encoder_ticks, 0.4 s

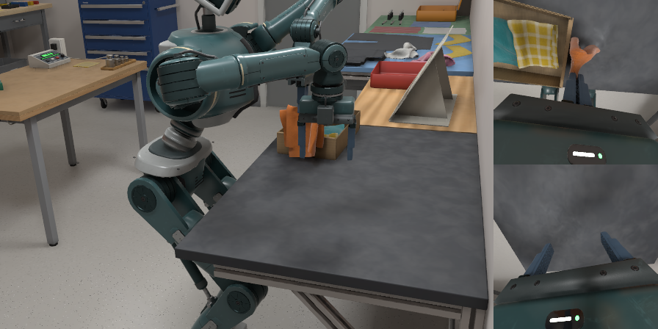R joints 120 60 -110 106 -74 92 125, 431 -296 932, 0 0 -100, 99 15 0, 90. L joints 127 22 -104 125 120 -69 90, 286 25 930, -1 -6 -100, -6 -100 6, 3. Torso joints 267. Base. Camera 690 -1390 1358, -35 86 -37, 93 36 -4
3416,2733,798,3255,1205,3100,3473,90,3498,2299,863,3465,3417,1259,3068,3,267,0,0,2048

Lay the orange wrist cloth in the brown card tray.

3416,2733,798,3255,1205,3100,3473,90,3458,2480,835,3561,3356,1311,3005,6,267,0,0,2048
